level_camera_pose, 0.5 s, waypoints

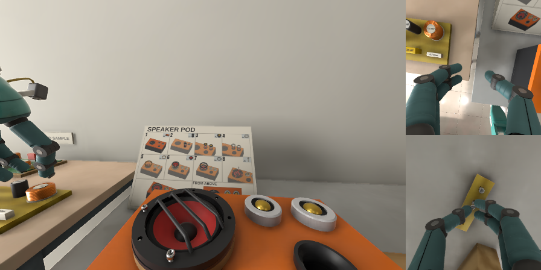R 604 243 229, 0 100 2, 40 2 -92, 3, tips 0 -11 145, 12 10 146, -12 8 146. L -297 91 218, -3 95 30, 100 4 -1, 40, tips 0 29 146, 12 -28 147, -12 -28 147. Base. Camera 291, 0 15 99, 100 0 0
R651561307500600502540502408003t500500500i500500500m500500500 L426523305497595530600504499040t500500500i500500500m500500500 B500500500

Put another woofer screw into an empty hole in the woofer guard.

R650555307500600503540503409002t500501499i500499499 Lt500499500
